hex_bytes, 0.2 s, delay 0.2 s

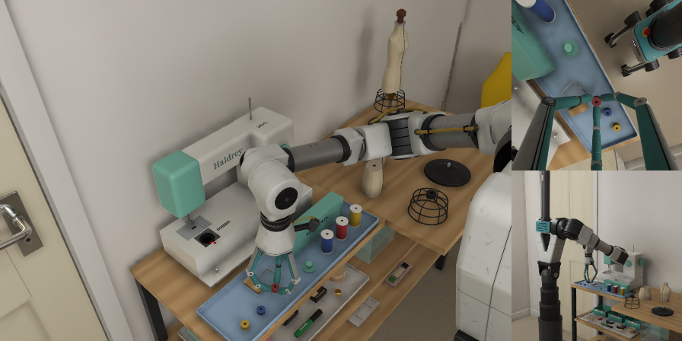R -6 807 656, -4 100 4, -23 3 -97, 16, tips 0 -15 199, 12 7 199, -13 7 199. Base. Camera 1592, -4 59 80, 100 6 0

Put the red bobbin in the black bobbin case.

5BF7107838237C4811FD0800800800800800800800800800800800800
